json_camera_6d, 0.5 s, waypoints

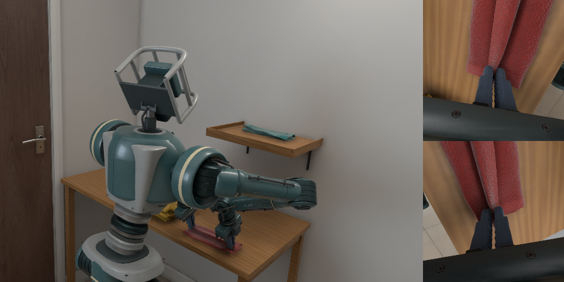R 77 402 1373, 13 85 51, 61 -47 64, 6. L -85 359 1499, 14 85 51, -60 49 -63, 5. Base. Camera 754, 8 -97 -24
{"right": {"position": [0.077, 0.402, 1.373], "rotation": [-0.782, -0.226, 0.581, 0.610, -0.471, 0.637], "gripper": 0.006}, "left": {"position": [-0.085, 0.359, 1.499], "rotation": [0.786, 0.219, -0.578, -0.602, 0.486, -0.634], "gripper": 0.005}, "base": [0.000, 0.000, 0.000]}

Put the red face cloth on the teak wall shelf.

{"right": {"position": [0.076, 0.402, 1.372], "rotation": [-0.778, -0.222, 0.588, 0.618, -0.442, 0.651], "gripper": 0.020}, "left": {"position": [-0.090, 0.359, 1.494], "rotation": [0.781, 0.228, -0.582, -0.614, 0.452, -0.647], "gripper": 0.020}, "base": [0.000, 0.000, 0.000]}
